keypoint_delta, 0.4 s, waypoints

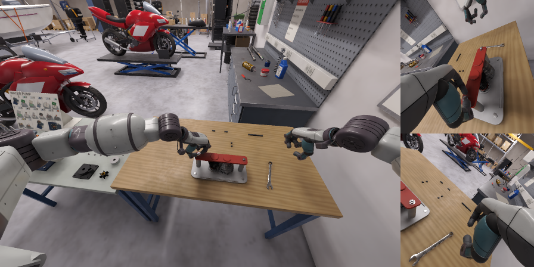R 426 491 386, 1 100 0, -14 0 99, 13, tips 24 34 133, 26 82 136, 8 54 93. L -9 556 417, -2 100 1, -86 -1 -51, 5, tips 24 -40 133, 27 -77 136, 9 -54 92. Base. Camera 670, 0 70 72, 100 0 0

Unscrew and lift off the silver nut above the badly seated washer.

R500500500501500496500500505t500500500i501501500m500500500 L500499501495501512511500483t501500500i500500500m500501500 B500500500
